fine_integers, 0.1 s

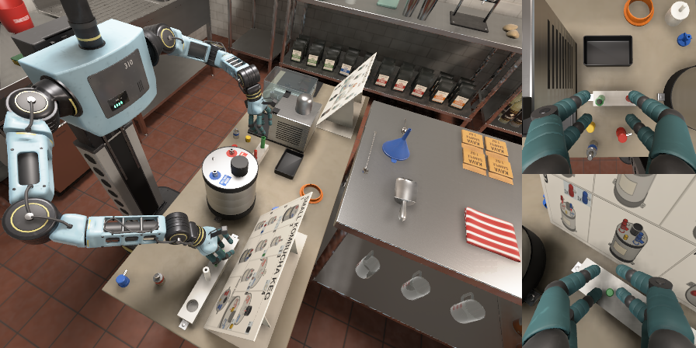R 577 -192 839, 47 33 -82, 57 -82 0, 20, tips 18 -19 131, 19 17 131, -19 18 131, -19 -18 131. L 476 301 953, 34 0 -94, -1 -100 0, 50, tips 19 33 131, 19 -32 131, -19 -32 131, -19 32 131. Base. Camera 780 -489 1682, -22 59 -78, 90 42 7
57661,-19227,83892,-27065,-8380,-8520,1960,1850,-1888,13073,1857,1692,13080,-1857,1767,13063,-1857,-1771,13055,47645,30066,95268,30923,-176,5444,4951,1857,3343,13138,1857,-3228,13066,-1857,-3228,13066,-1857,3224,13066,0,0,0

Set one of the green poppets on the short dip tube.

57717,-19199,83709,-27063,-8381,-8541,2000,1850,-1654,13113,1857,1613,13122,-1857,1651,13123,-1857,-1627,13115,47620,30063,95281,30918,-176,5441,4951,1857,3337,13143,1857,-3266,13070,-1857,-3265,13070,-1857,3262,13070,-13,-2,0
